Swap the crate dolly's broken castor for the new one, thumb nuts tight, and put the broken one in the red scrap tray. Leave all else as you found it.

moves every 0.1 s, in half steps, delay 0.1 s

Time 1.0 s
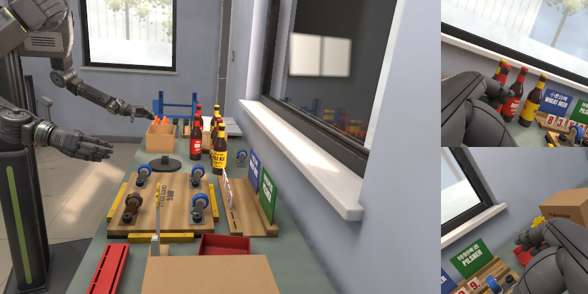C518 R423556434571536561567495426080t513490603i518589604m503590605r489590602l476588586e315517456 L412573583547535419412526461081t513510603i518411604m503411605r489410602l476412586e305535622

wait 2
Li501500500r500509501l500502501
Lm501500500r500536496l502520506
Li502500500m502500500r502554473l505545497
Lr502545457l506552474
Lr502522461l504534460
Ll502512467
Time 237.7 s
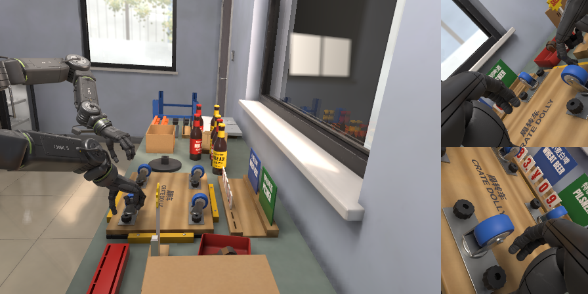C518 R438602431500600500581500559050t512508604i520571605m505571605r492534555l482533550e396530351 L421584480534593485415538537050t513492604i520429605m505429605r492466556l482467550e352520555

R460432404524500468500
R455424393526500464500
R455422391528500462500
R457428399526500464500
R467448426518500475500
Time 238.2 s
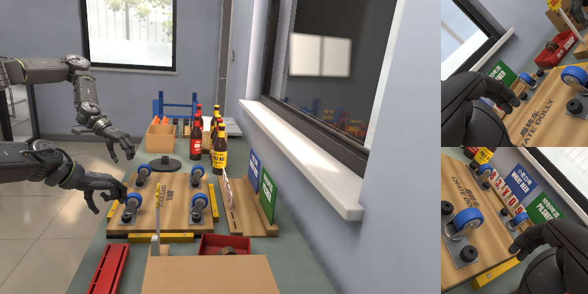C518 R432589413522596516578473556050t512508604i520571605m505571605r492534555l482533550e379530328 L421584480534593485415538537050t513492604i520429605m505429605r492466556l482467550e352520555

R481470459
R491488483504500494500
hold
hold
hold
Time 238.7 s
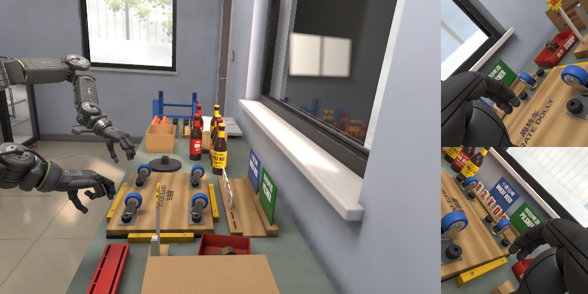C518 R429584406530593522575463554050t512508604i520571605m505571605r492534555l482533550e367531319 L421584480534593485415538537050t513492604i520429605m505429605r492466556l482467550e352520555

hold
R498498500
hold
hold
hold
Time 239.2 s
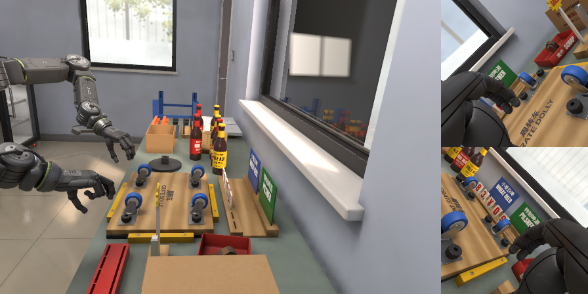C518 R429584406530593522575463554050t512508604i520571605m505571605r492534555l482533550e367531318 L421584480534593485415538537050t513492604i520429605m505429605r492466556l482467550e352520555

hold
hold
hold
hold
hold
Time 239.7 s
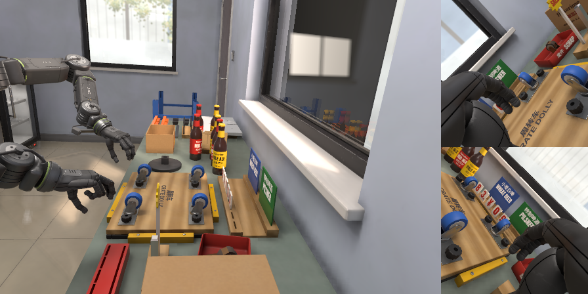C518 R429584406530593522575463554050t512508604i520571605m505571605r492534555l482533550e367531319 L421584480534593485415538537050t513492604i520429605m505429605r492466556l482467550e352520555

done
